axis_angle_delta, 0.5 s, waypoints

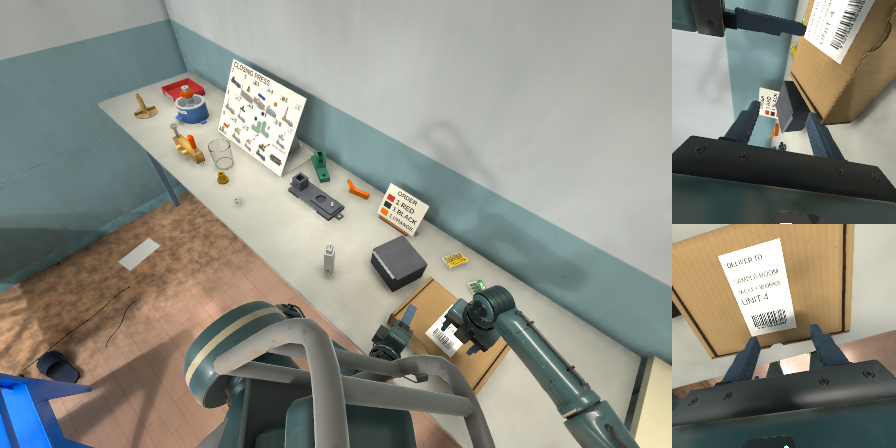R 477 -34 152, 0 0 -100, -1 -100 0, 68. L 412 88 164, 92 24 -30, -32 2 -95, 62. Base. Camera 46 -2 931, 45 45 -78, 74 -67 4

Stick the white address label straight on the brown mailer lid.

right position: -0.1 -3.5 4.1; rotation: -0.49 0.12 0.86 0.6; gripper: 8.0
left position: 0.0 1.8 1.5; rotation: -0.22 -0.83 0.52 0.9; gripper: 7.9
base: 0.0 0.0 0.0
